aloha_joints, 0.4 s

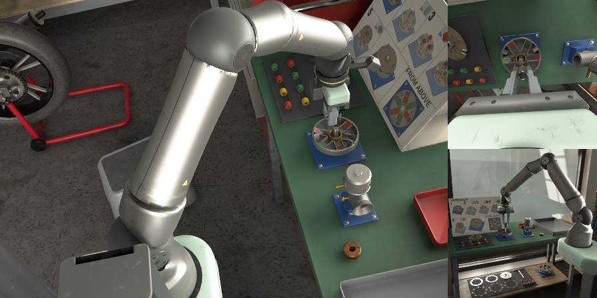R joints 60 33 8 98 -6 49 39, 355 -430 119, 0 1 -100, -100 -2 0, 23. Torso joints 492. Base. Camera -432 -190 1042, 63 2 -78, -14 -98 -14
[1.045, 0.583, 0.140, 1.714, -0.098, 0.859, 0.689, 0.21, 0.492, 0.000, 0.000, 0.000]

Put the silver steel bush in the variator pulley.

[1.053, 0.626, 0.141, 1.674, -0.106, 0.852, 0.684, 0.00, 0.492, 0.000, 0.000, 0.000]
